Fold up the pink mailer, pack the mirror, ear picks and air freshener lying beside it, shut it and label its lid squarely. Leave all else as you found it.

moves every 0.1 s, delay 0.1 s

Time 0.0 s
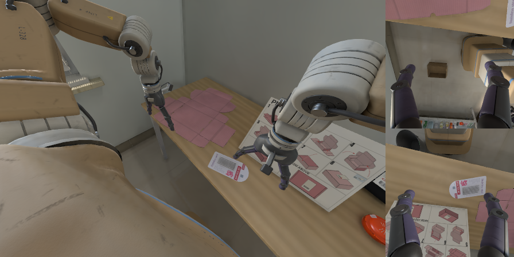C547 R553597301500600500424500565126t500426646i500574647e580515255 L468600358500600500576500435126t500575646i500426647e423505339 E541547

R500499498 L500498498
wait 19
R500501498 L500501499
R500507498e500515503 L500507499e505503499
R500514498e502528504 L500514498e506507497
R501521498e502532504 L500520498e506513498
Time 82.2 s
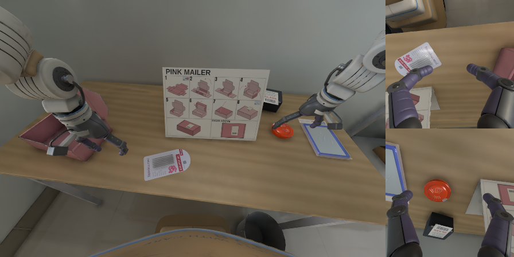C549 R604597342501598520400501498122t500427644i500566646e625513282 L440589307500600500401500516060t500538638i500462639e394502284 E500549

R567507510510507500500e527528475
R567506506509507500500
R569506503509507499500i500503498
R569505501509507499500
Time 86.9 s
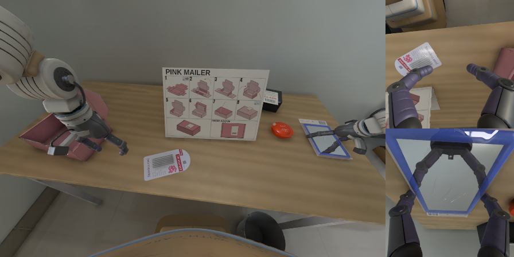C549 R655623347506591542401500513119t500429647i500565647e640538268 L440589308500600500401500516060t500538638i500462639e394502284 E500549

R499463499
R497450498
R495447497500499500500
R483452491500495500500
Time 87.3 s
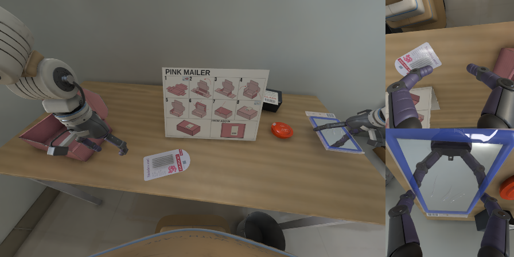C549 R654607347506591542401500513119t500429647i500565647e641534265 L440589308500600500401500516060t500538638i500462639e393502284 E500549

R464464481500489500500
R450476474499484500500
R442484471499482500500
R438489471500481501500
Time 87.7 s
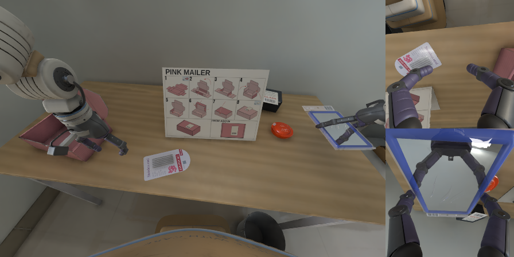C549 R638594339499591542400501495119t500429647i500564647e643531257 L440589308500600500401500516060t500538638i500462639e393502284 E500549

R436491471500480501500
R436492472499480501500
R436492474499479501500e497491504
R435492478499479501500
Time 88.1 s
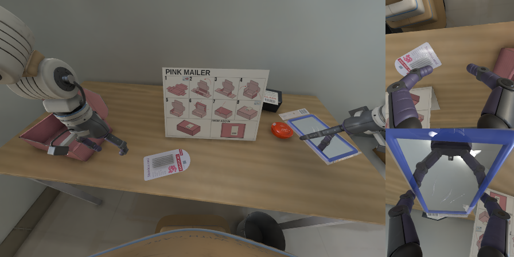C549 R611591327487591540406501467119t500429647i500564647e645532252 L440589308500600500401500516060t500538638i500462639e394502284 E500549

R434491480499479501500
R433491484499479501500
R434491489499479501500
R433491495499479501500e476475541
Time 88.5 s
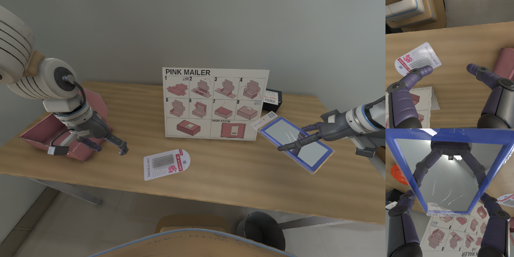C549 R583588319476591534420501440119t500429647i500564647e642525260 L440589308500600500401500516060t500538638i500462639e394502284 E500549

R433491500500479501500e470474543
R436491505500480501500e465479543
R437491508500480501500e460483542
R451493507500484501500
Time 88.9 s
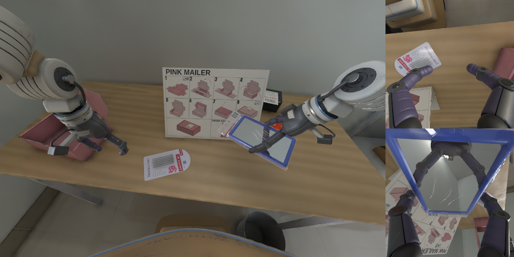C549 R551584321466591523445501417119t500429647i500564647e624513282 L440589308500600500401500516060t500538638i500462639e394502284 E500549

R475496502
hold
hold
hold
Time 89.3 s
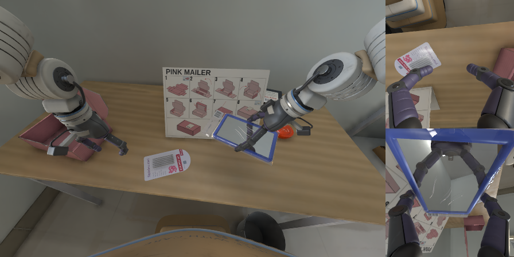C549 R545583321464591521450500413119t500429647i500564647e620512286 L440589307500600500401500516060t500538638i500462639e394502284 E500549

hold
hold
R500499500
hold
hold
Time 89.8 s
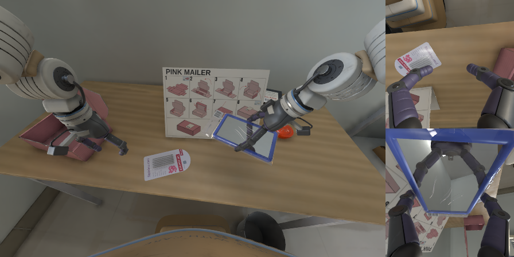C549 R545584322463591521450500413119t500429647i500564647e620512286 L440589308500600500401500516060t500538638i500462639e394502284 E500549

hold
L522508506502521498500
L545518512504542496500
L554521514505549496500
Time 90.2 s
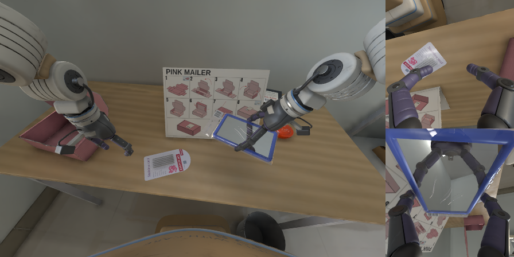C549 R545584322464591521450500413119t500429647i500564647e620512286 L449593311503600502411502545060t500538638i500462639e401504290 E500549

R501499499 L554521515505549495500e539510525
L552521514505549495500
L549519513506546495500
L530511508504528496500
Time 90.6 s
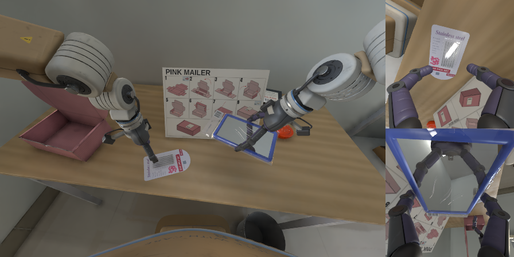C549 R545584322463591521450500413119t500429647i500564647e620512286 L469602317510599503456502590060t500538638i500462639e413507298 E500549

L511503503502511498500
hold
hold
L499499499
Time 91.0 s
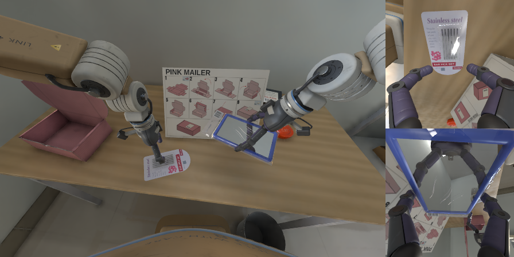C549 R545584322463591521450500413119t500429647i500564647e620512286 L475604318513599504472500596060t500538638i500462639e419510301 E500549

hold
Rt500517504i500470502 L499500499
L498500500
hold
hold
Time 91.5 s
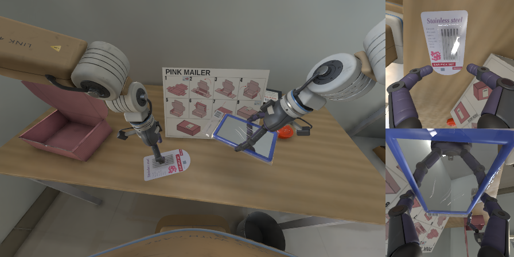C549 R545584322463591521450500413119t500429647i500564647e620512286 L475604319513599504472500596060t500538638i500462639e419510301 E500549

hold
L500518499
L500537499
L500538499
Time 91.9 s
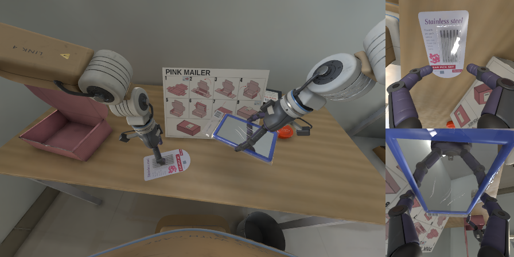C549 R545584322463591521450500413119t500428647i500564647e620512286 L475610319513599504472500596060t500538638i500462639e419512302 E500549

L499531499
L499525498e505516505
L499518498
L499509499
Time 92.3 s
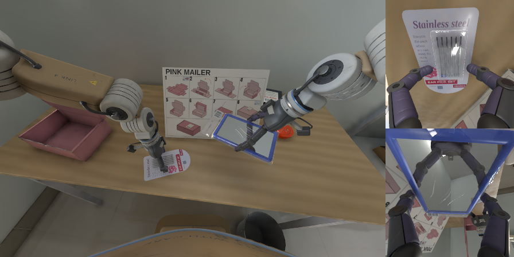C549 R545584322463591521450500413119t500428647i500564647e620512286 L475624319513599504472500596060t500538638i500462639e422523306 E500549

hold
L499502499t500501501
Li500500501
Lt500498499i500506494
L499504499t500495494
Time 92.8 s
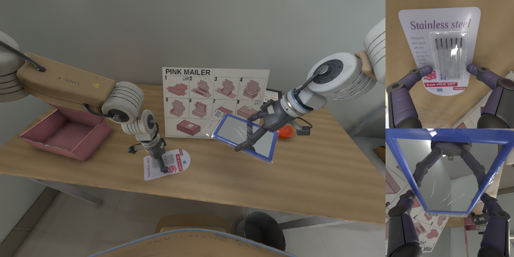C549 R545584322463591521450500413119t500428647i500564647e620512286 L475624319513599504472500596059t500538638i500463638e422523306 E500549

L499505499i500505493
L499504498i500499500
L499502498t500498498
L499502498t500498498
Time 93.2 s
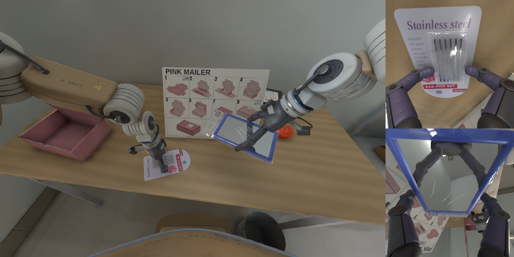C549 R545584322463591521450500413119t500428647i500564647e620512286 L475626319513599504472499596052t500534632i500466632e422524306 E500549

L499502498t500499501i500502500
Lt500498504i500507499
hold
L499500498t500497501i500507497
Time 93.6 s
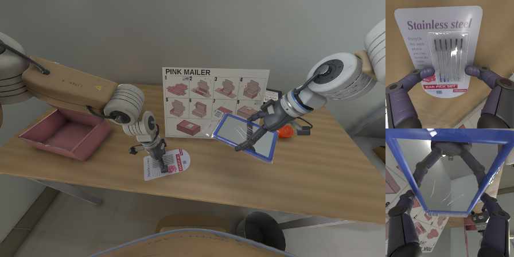C549 R545584322463591521450500413119t500428647i500564647e620512286 L475626319513599504472500596050t500533632i500467632e422525306 E500549

L499498498i500507497
L499495498t500497499
L499488499
L499472499t500496497
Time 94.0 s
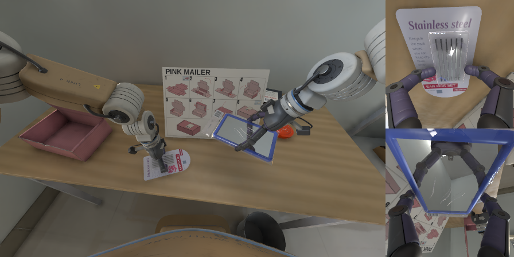C549 R545584322463591521450500413119t500428647i500564647e620512286 L475624319513599504472500596047t500533633i500469631e422524306 E500549

L499457499
L497450498500498500500t500495497i500506499
L492450498499493500500t500494497i500508498e489468485
L479456497499479500500e480472482
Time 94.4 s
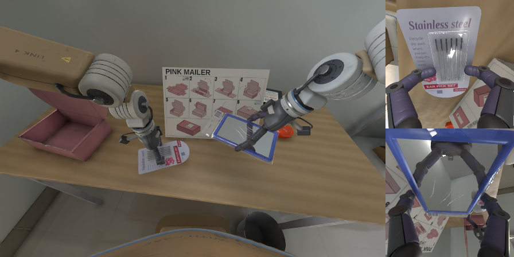C549 R545584322463591521450500413119t500428647i500564647e620512286 L474606319513599505469500595047t500533632i500469631e418513302 E500549

L465465496500464500500t500493498i500510497e470481481
L456476495500456500500e466489481
L452483495499453500500t500492497i500512496e467495481
L450486495499450500500e469496479
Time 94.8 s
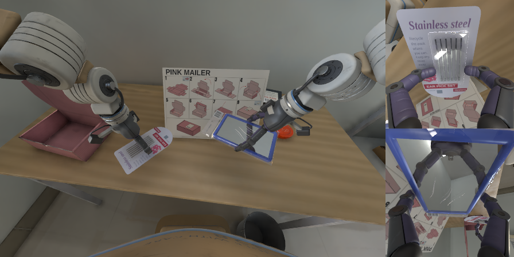C549 R545584322463591521450500413119t500428647i500564647e620512286 L456592317509599512418500558047t500533632i500469631e402504291 E500549

L455487496499454501500t500491497i500514496e475496481
L473492497500472501500e488498490
L491497498500490501500
hold
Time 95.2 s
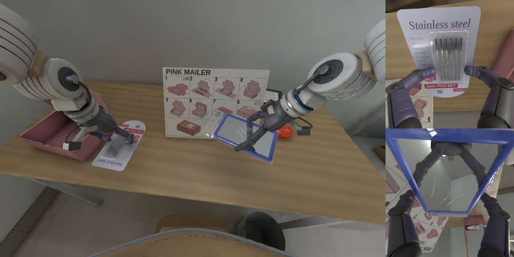C549 R545584322463591521450500413119t500428647i500564647e621512286 L443589316503599514401500516047t500533632i500469631e395502285 E500549

hold
hold
hold
R505498489500489500500
R510498480500478500500
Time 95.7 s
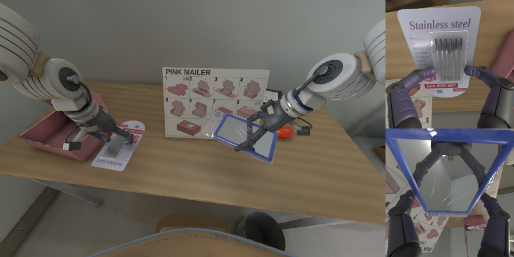C549 R545584321463591520452500412119t500428647i500564647e622513285 L443589316502599514401500516047t500533632i500469632e395502285 E500549

R512498477500474500500
R511499479500476500500
R506499487500485500500
hold
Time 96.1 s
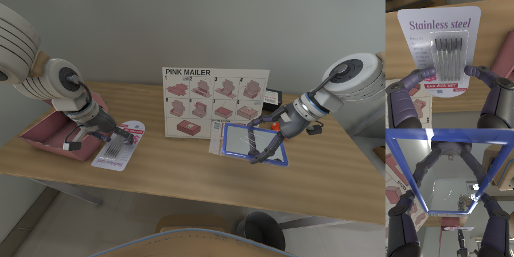C549 R550584312458591506486500401119t500428647i500564647e627515281 L443589316502599514401500516047t500533632i500469632e395502285 E500549

hold
hold
B500504499
B501512498
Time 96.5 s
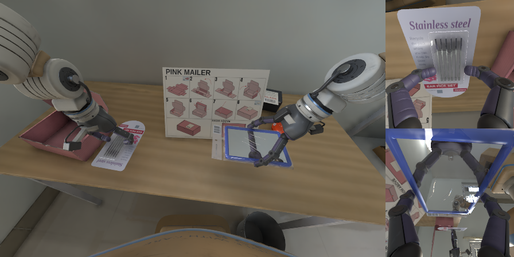C549 R550584312458591505488500401119t500428647i500564647e627515280 L443589316502599514401500516047t500533632i500469632e395502285 E500549

R498498499500500500500 B502521497
B503528496
B504536495
B505543494
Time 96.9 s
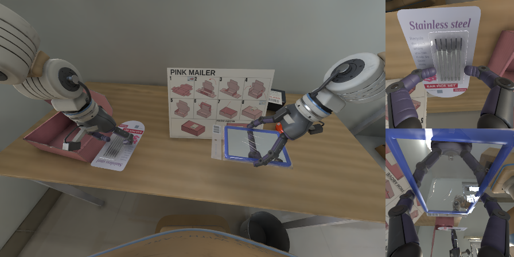C549 R550584312458591505488500401119t500428647i500564647e626515281 L442589316502599514401500516047t500533632i500469632e394502285 E500549

B505550492
B506557491
B506559491
B507564491
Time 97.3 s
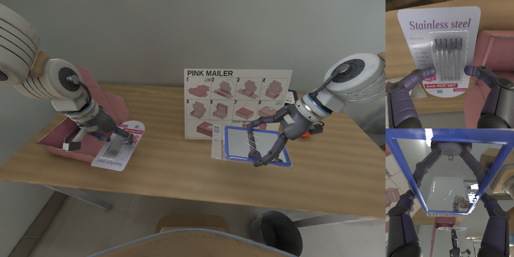C549 R550584312458591505488500401119t500428647i500564647e627515281 L443589316502599514401500516047t500533632i500469632e395502285 E500549

B507568490
R498498499 B507567490
B507569490
B507569490
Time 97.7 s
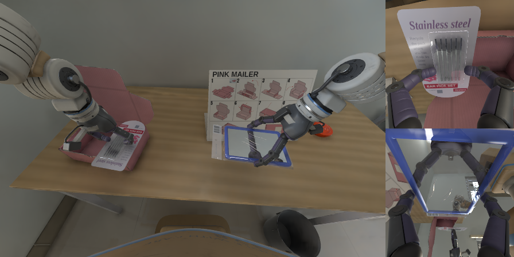C549 R550584312458591505488500401119t500428647i500564647e624515280 L443589316502599514401500516047t500533632i500469632e392502286 E500549

B507568490
B507564491
B506560491
B506554492
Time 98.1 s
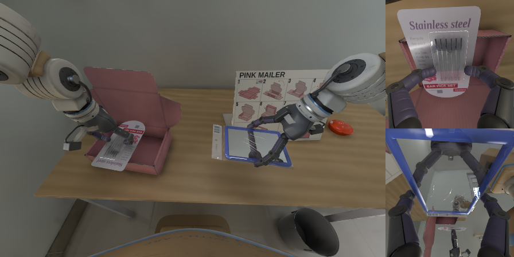C549 R550584312458591505488500401119t500428647i500564647e625515280 L443589316502599514401500516047t500533632i500469632e393502286 E500549

B505550493
B504544493
L501498499 B504537494
B503528496
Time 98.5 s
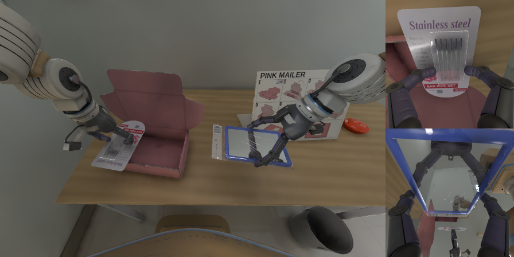C549 R550584312458591505488500401119t500428647i500564647e626515281 L443589316502599514401500516047t500533632i500469632e394502286 E500549

B502520497
B501512498
Lt500490496i500513496 B500506499
B496510500
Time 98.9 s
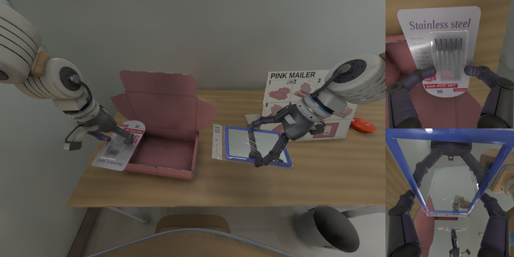C549 R551584312458591505487500401119t500428647i500564647e628515280 L443589316502599514401500516047t500533632i500469632e396502285 E500549

B492520500
B490525500
B492520500
hold
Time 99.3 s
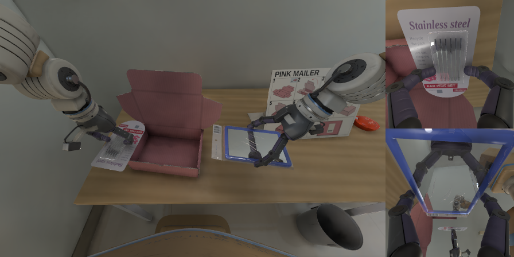C549 R550584312458591505488500401119t500428647i500564647e626515281 L443589316502599514401500516047t500532631i500469632e394502285 E500549

Rt500516504i500469502
hold
hold
R497497497
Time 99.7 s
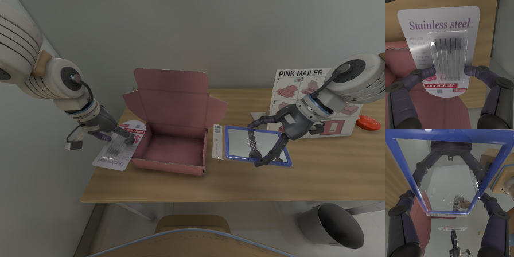C549 R550584312458590505487500401119t500428646i500564647e627515280 L443589316502599513401500517047t500532631i500469632e395502285 E500549

hold
hold
hold
R482502511
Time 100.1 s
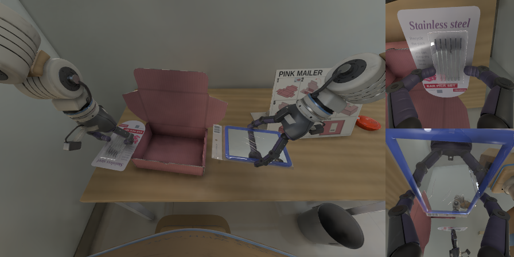C549 R550584312458591505488500401119t500428646i500564647e627515281 L443589316502599514401500516047t500532631i500469632e395502285 E500549

R463505522
R452507521
R450508514
R449508508
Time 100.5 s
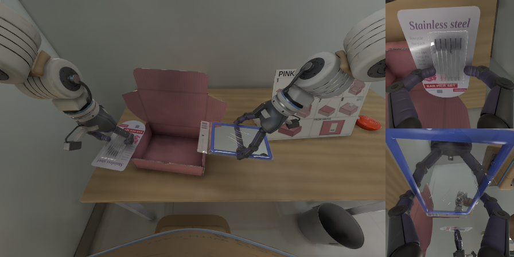C549 R537586319458591505488499401119t500428646i500564647e616514291 L443589316502599514401500516047t500532631i500469632e395502285 E500549

R448508506e452501525
R448508505e451501521
R449508505e451504517
R449508505e451507514
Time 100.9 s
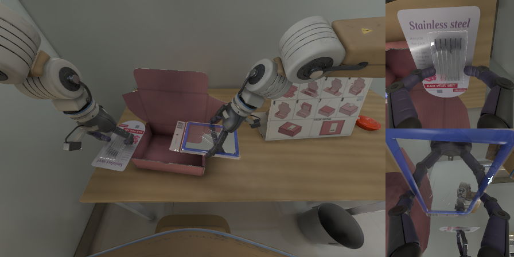C549 R512591323458591505488500401119t500428646i500564647e590515304 L443589316502599514401500516047t500532631i500469632e395502285 E500549

R452507505e452506509
R454506505
R460505504
R475503502
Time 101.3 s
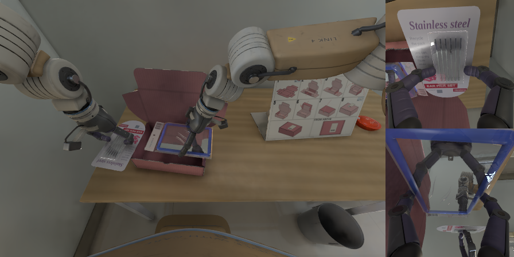C549 R494594325458591505488499401119t500428646i500564647e575517306 L443589316502599514401500516047t500532631i500469632e396502285 E500549

hold
hold
R502498499
hold
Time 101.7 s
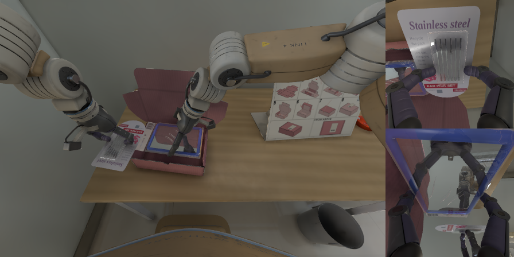C549 R487596325458591505488500401119t500428646i500564647e568518306 L443589316502599514401500516047t500532631i500469632e396502285 E500549

hold
hold
hold
R502498499
hold
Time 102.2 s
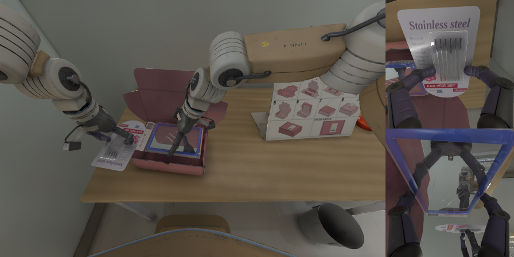C549 R487596325458591505488500401119t500428646i500564647e568518306 L443589316502599514401500516047t500532631i500469632e396502285 E500549

hold
hold
R503513503
R505529506
R504535504
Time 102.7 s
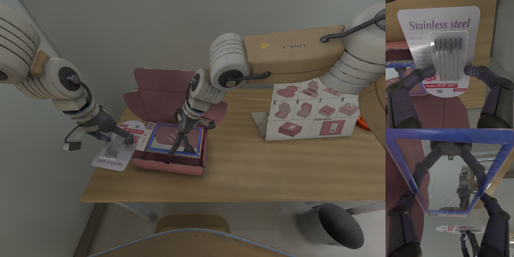C549 R488600327458591505488500401119t500428646i500564647e568523307 L443589316502599514401500516047t500532631i500469632e396502285 E500549

R503536501
R502535499
R501533499
R501524499
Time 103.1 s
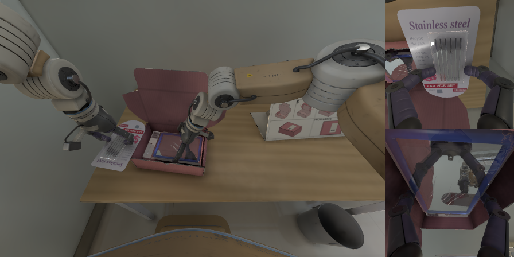C549 R489615328458591505488500401119t500428646i500564647e568531309 L443589316502599514401500516047t500532631i500469632e396502285 E500549

R501515499
R501506498
hold
hold
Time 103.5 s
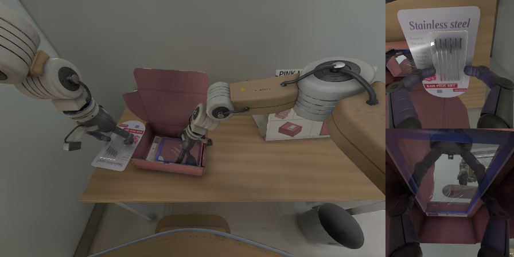C549 R488622328458590505488500401119t500428646i500564647e567536309 L443589316502599514401500516047t500532631i500469632e396502285 E500549

hold
Rt500508503i500485503
Rt500499500i500500501
Rt500498500i500502500
Rt500497499i500504500
Rt500497499i500503500
Rt500498500
Rt500500501i500502500
hold
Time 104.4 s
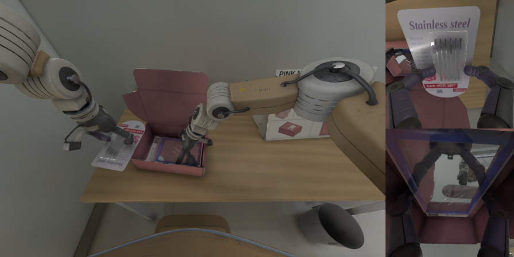C549 R489622328458591505488499401126t500424646i500568647e567536309 L443589316502599514401500516047t500532631i500469632e396502285 E500549

R501488499t500501500
R501468499
R501452499t500501500i500503500e504468497
R501448497e502466495
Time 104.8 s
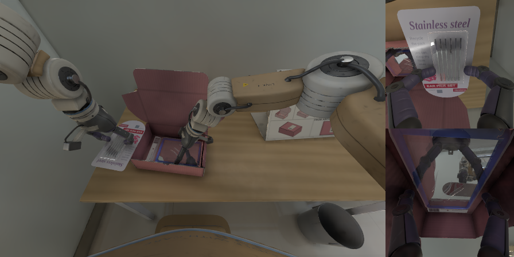C549 R489616328458591505487500401126t500425646i500569647e568532309 L443589316502599514401500516047t500532631i500469632e396502285 E500549

R511452493498504498500t500501500e509468494
R528465487496512496500i500501500e520474494
R544476484495520495500e530480494
R556486484493526493500e535486494
